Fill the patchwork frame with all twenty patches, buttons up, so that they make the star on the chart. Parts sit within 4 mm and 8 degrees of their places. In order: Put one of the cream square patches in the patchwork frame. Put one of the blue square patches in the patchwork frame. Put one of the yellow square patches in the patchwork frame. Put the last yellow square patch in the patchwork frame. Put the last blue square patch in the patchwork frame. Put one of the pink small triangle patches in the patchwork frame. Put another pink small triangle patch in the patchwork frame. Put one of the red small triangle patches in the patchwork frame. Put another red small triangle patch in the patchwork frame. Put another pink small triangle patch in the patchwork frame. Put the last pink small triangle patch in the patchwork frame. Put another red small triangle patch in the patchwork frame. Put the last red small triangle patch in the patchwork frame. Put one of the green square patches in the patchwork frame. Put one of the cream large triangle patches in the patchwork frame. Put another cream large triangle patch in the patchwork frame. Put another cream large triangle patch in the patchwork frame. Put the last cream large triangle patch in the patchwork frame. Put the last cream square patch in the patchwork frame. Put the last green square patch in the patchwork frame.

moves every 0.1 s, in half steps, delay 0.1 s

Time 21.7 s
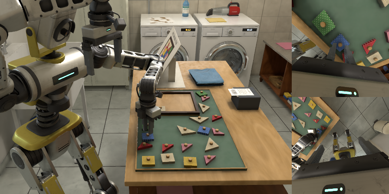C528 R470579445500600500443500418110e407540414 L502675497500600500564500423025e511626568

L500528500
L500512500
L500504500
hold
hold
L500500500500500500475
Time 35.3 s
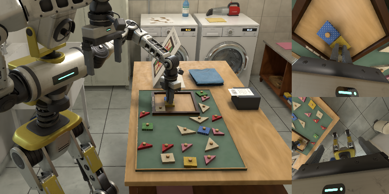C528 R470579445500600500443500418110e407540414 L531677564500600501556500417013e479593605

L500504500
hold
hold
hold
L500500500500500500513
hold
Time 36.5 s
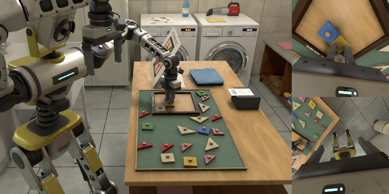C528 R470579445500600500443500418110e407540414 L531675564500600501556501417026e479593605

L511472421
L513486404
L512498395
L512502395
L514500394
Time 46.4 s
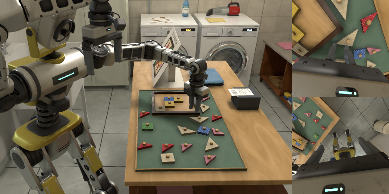C528 R470579445500600500443500418110e407540414 L558671531499600500564501423025e507614581

L528504411
L524510425
L517516449
L509520472
L505518488
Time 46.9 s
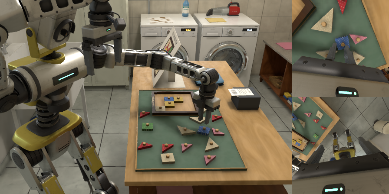C528 R470579444500600500443500418110e407540414 L565672510499600501564501423025e516619562

L501512497
L500506500
hold
hold
L500500500500498500500
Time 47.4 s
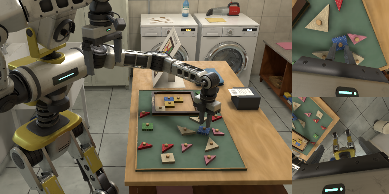C528 R470579445500600500443500418110e407540414 L566675508500600501564501423025e516620561

hold
hold
L499516498
L499532498
L499528498
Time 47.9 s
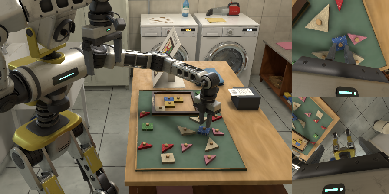C528 R470579445500600500443500418110e407540414 L566676508500600500565500424025e516620560

L500512500
L500504500
hold
hold
L500500500500500500475
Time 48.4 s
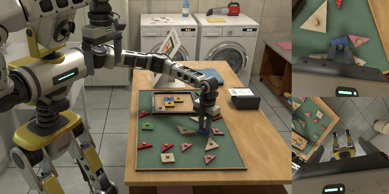C528 R470579445500600500443500418110e407540414 L565680508500600500565500424025e516621560

hold
hold
hold
L500496500
L501484502
L498468505
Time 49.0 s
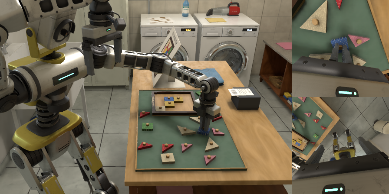C528 R470579445500600500443500418110e407540414 L565680508500600501565501424013e516621560

L491450521500496500500
L482440542500492500500
L473456570500486500500
L464480591500482500500
L460494600499480503500
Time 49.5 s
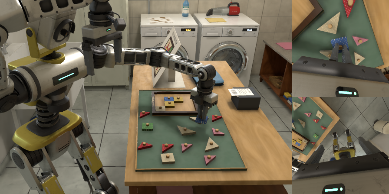C528 R470579444500600500443500418110e407540414 L562668517501600500569500428013e513616570

L462498599499478503500
L461500598501478502500
L459500599500480500500
L462500599500480500500
L462502597500480500500
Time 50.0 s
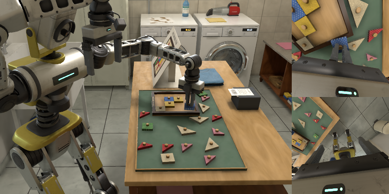C528 R470579445500600500443500418110e407540414 L552668544500600500581500442013e498608592

L466508583500484500500
L474514567500488500500
L484520541501492502500
L493522520
L498520508500498500500
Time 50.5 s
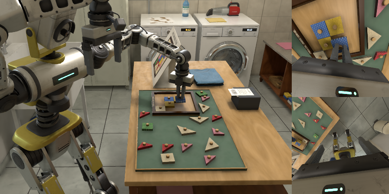C528 R470579445500600500443500418110e407540414 L544670563500600500589500454013e486598602

L499512503
L500506500
hold
L500502500
hold
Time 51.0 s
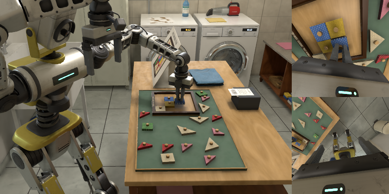C528 R470579445500600500443500418110e407540414 L544674564500600500589500454013e486598602

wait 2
L501502497
L501506497
L499510498
L499510498
L500510500
